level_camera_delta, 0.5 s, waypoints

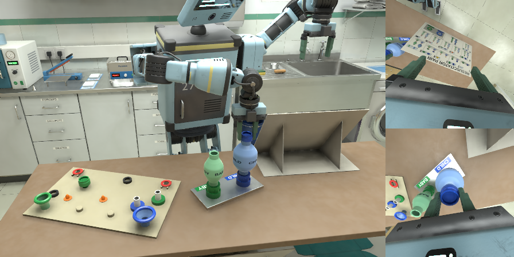R 190 478 923, 0 100 0, 100 0 8, 42. L 488 237 1160, 0 100 0, 95 0 30, 110. Base. Camera 700, 0 43 90, 100 1 0

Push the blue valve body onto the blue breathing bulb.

R500500500500501501516 L500500499500500500500 B500501500
